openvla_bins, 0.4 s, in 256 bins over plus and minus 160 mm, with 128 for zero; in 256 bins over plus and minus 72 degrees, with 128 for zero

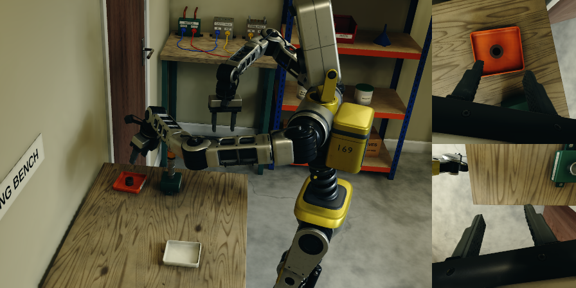R 26 -59 1811, -6 87 49, -98 4 -18, 56. L -281 47 1823, -38 69 62, 53 -39 75, 56. Base. Camera 1927, 6 -87 -49

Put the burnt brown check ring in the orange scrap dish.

done
